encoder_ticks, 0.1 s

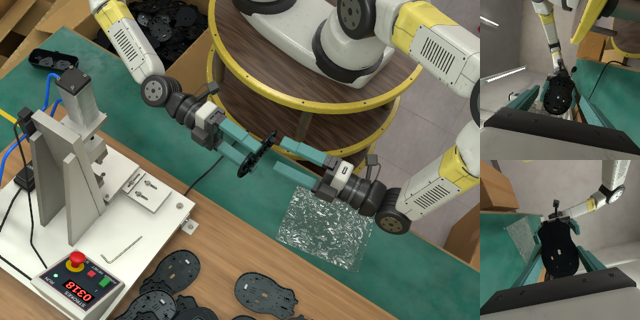R joints 51 95 59 122 16 22 -42, 440 157 150, -8 100 0, 0 0 100, 79. L joints 64 55 12 122 46 77 -82, 392 203 152, 26 -96 0, 0 0 -100, 95. Camera 918 461 1121, -41 -28 -87, -68 73 8
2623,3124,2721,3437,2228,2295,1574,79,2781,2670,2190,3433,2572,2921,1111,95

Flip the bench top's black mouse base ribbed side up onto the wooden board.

2622,3122,2721,3437,2229,2295,1575,73,2781,2670,2189,3433,2571,2920,1111,95
